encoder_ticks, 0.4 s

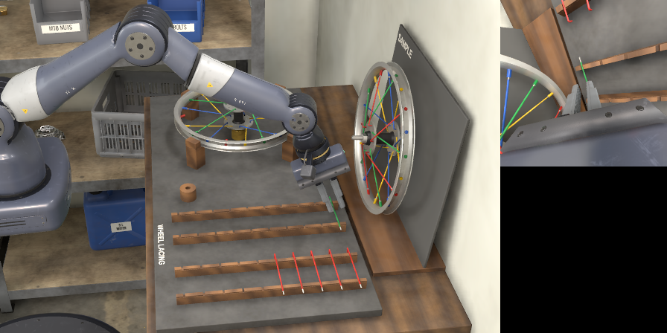R joints 14 66 47 -5 45 83, 735 -188 68, 34 -15 -93, -93 5 -35, 14. Torso joints 542. Base. Camera 334 -1432 1036, 14 82 -56, 98 -17 0
2213,2794,2588,1992,2561,2991,14,542,0,0,2048

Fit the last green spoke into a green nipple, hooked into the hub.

2211,2804,2588,1990,2552,2994,14,542,0,0,2048
